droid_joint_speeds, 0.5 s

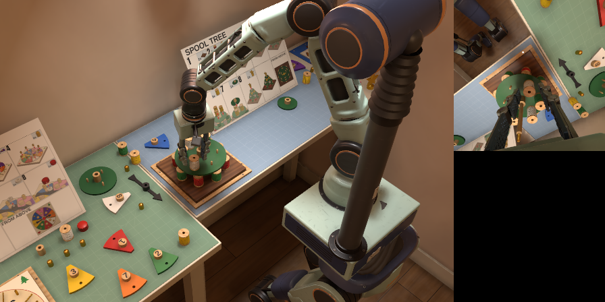R joints -17 21 16 118 -20 38 66, 424 198 118, 14 -5 -99, 32 95 0, 46. Torso joints 333. Base. Camera -401 780 1125, 54 -46 -70, -65 -76 0

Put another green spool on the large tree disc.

[-0.14, 0.21, 0.04, -0.50, -0.05, 0.27, -0.07, 0.67, 0.000, 0.000, 0.000, 0.000]
